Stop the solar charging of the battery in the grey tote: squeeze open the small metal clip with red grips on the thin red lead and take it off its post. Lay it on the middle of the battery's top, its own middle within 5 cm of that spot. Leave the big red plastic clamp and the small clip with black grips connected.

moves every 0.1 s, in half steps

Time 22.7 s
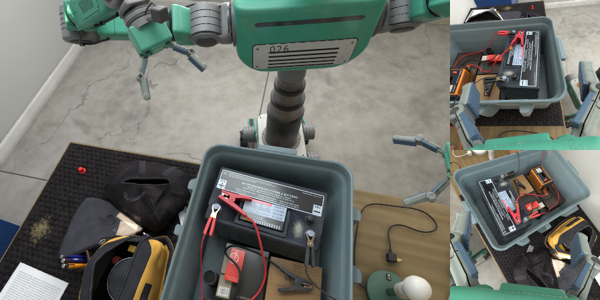C559 R466606354542564436418496442116e386616430 L578634312414549515512491599116e650571376

R502496502 L502498502
R504502498502502500500
R505510493502506500494
R508522481506512501500
R511534471510520501482
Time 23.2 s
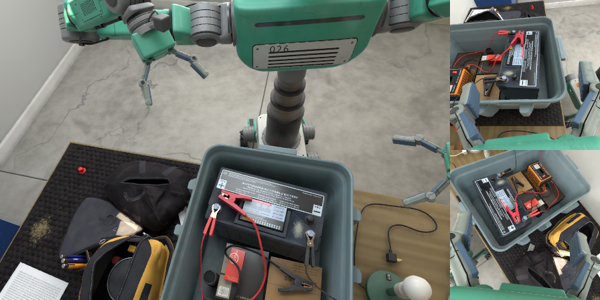C559 R467610351538567436415498447108e386615429 L578634312414549515512491599116e650571376

R515548461514526502500
R516560452514532502487
R517570446516534502500
R517576442516534502487
R517580438516534502500
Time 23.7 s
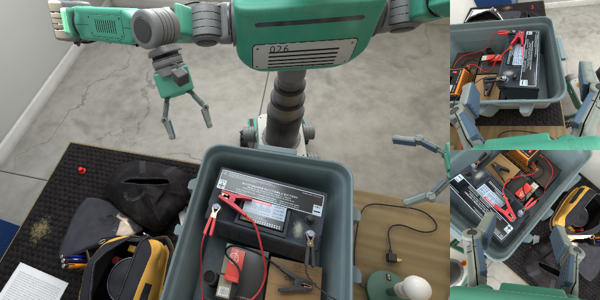C559 R470628337519576438404502473073e390605418 L578634312414549515512491599116e650571376

R517580438516532500487
R515580439516532500500
R513582441516534502487
R513584443516534502500e551484413
R511584443516534502491
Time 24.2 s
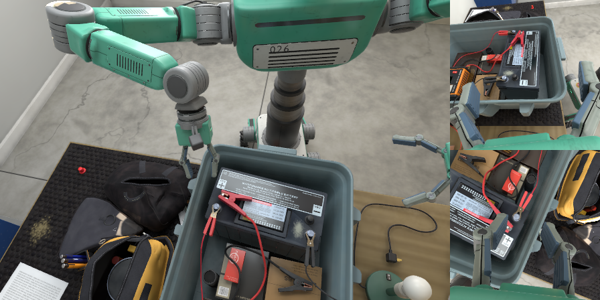C559 R474650321501585447400503503043e401596398 L578634312414549515512491599116e650571376

R509584445514534502500
R506586446514532502500
R503580454514528500500
R501574460512524499500
R500562468508518501500
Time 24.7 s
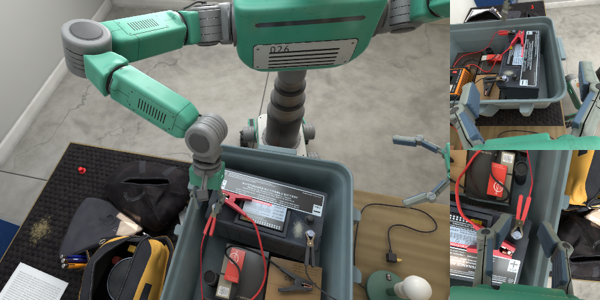C559 R475672308489591460404501529039e414598380 L578634312414549515512491599116e650571376

R497552473504510500500
R496538481500504500500
R497526488
R499514494
R500504500500500500500
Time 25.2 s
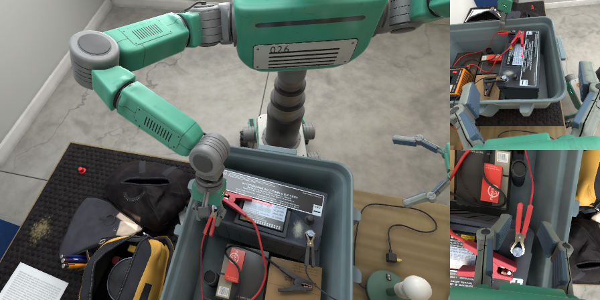C559 R474680303487591461405500532039e418602374 L578634312414549515512491599116e650571377

hold
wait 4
R502494504
R502492504
hold
hold
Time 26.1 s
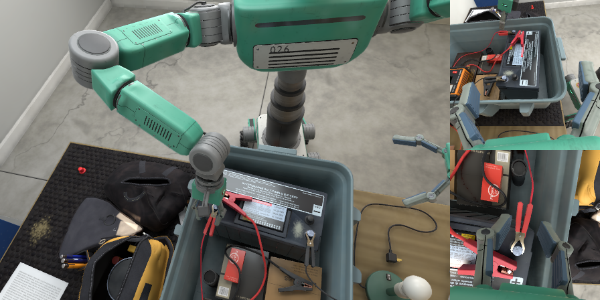C559 R474679304487591462405500532039e418602374 L578634312414549515512491599116e650571376

hold
R498508496
R499518492
R497530488500498500500
R498532486
R495530487500498500500
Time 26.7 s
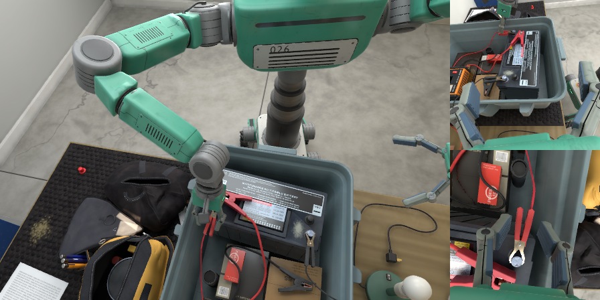C559 R473685301487592462405500531039e419605372 L578634312414549515512491599116e650571377

R497524490
R499516494
R500512496
hold
hold
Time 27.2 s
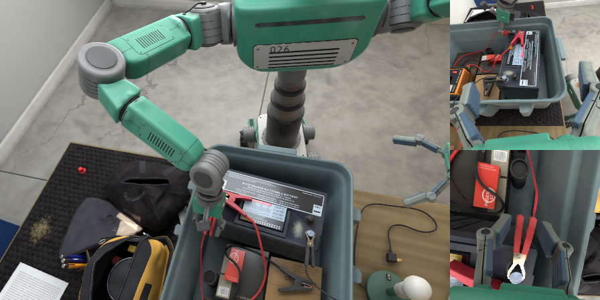C559 R473690299488592462405500530039e420607371 L578634312414549515512491599116e650571377

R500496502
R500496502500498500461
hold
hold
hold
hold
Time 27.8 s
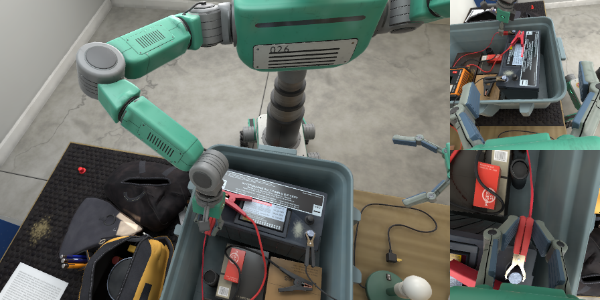C559 R473690299488592462404500530019e420607371 L578634312414549515512491599116e650571377

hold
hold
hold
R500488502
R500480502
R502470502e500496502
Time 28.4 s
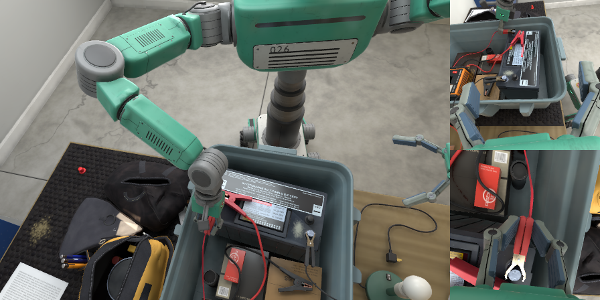C559 R473688299488592462404500530019e419606371 L578634312414549515512491599116e650571377

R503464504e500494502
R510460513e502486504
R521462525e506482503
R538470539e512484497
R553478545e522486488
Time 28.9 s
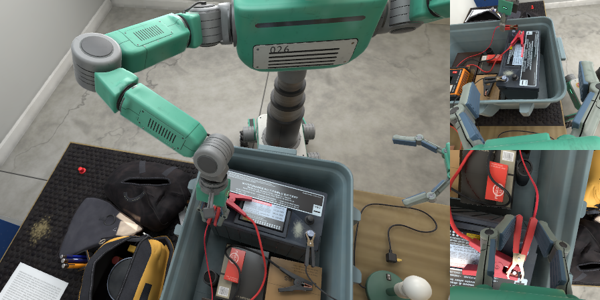C559 R478680305488592462404500530029e419603373 L578634312414549515512491599116e650571377

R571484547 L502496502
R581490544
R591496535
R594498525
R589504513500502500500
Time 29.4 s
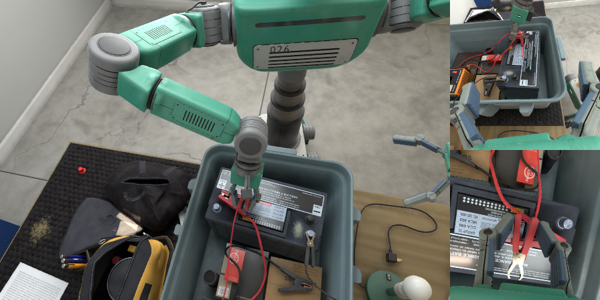C559 R500679313488592462405500530025e432598366 L578634312414549515512491599116e650571377

R582510504
R569516494
R557522491
R539530491
R525534493
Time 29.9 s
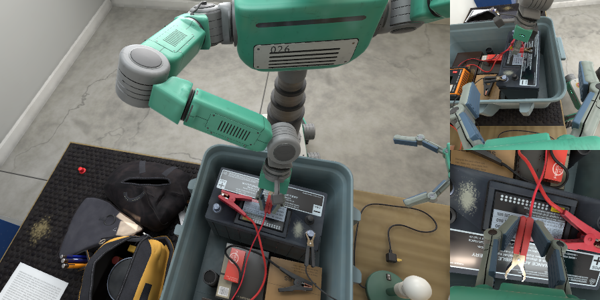C559 R515685311487592462405499531019e448600358 L578634312414549515512491599116e650571377

R510532497
R502528500
R500520502
R500512502
hold
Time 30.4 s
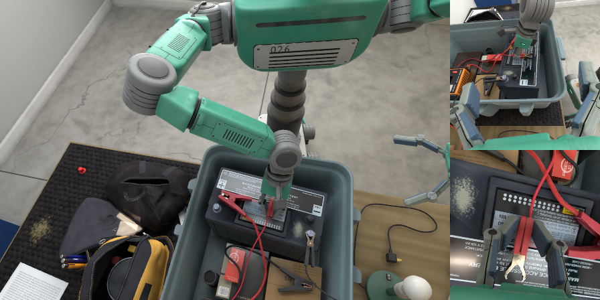C559 R517692311488591462405500530019e451604355 L578634312414549515512491599116e650571377

R498500502
hold
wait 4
R496500503
hold
hold
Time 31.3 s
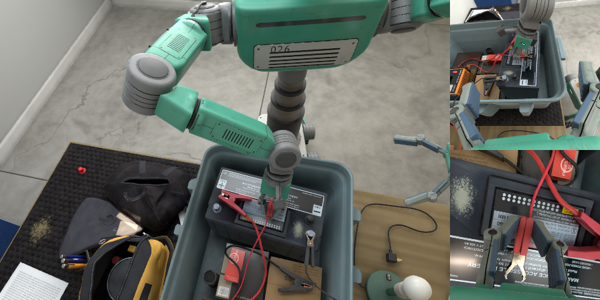C559 R516692311488591461405500530019e450605355 L578634312414549515512491599116e650571377

hold
R498500502500500500540
R498500502500500500540
R498500502500500500540
R498500502500498500540
R500500500500500500521
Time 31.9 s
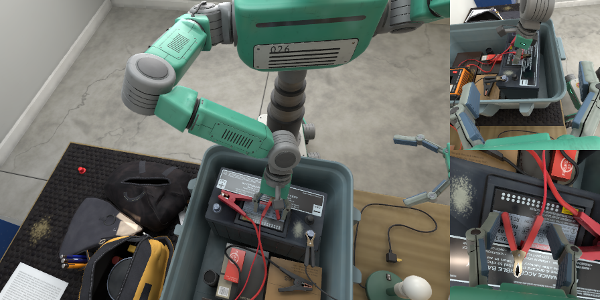C559 R516692311488592462405500530068e450605355 L578634312414549515512491599116e650571377

hold
R500496502
R500488504e496504500
R499478506
R499466508
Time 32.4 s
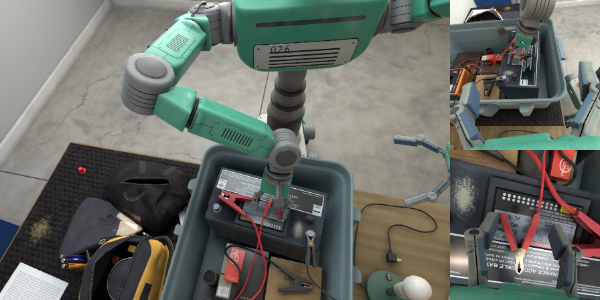C559 R516690311488592462405500530068e450604356 L578634312414549515512491599116e650570377

R501454510
R504442515
R506432519500500500516
R505428525
R505430527500500500539
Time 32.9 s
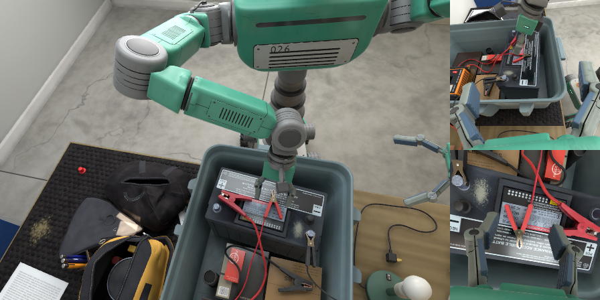C559 R517674315488591461405500530068e448596359 L578634312414549515512491599116e650570377

R507440527
R505452523500500500540
R504466517500500500539
R503476512
R501486508
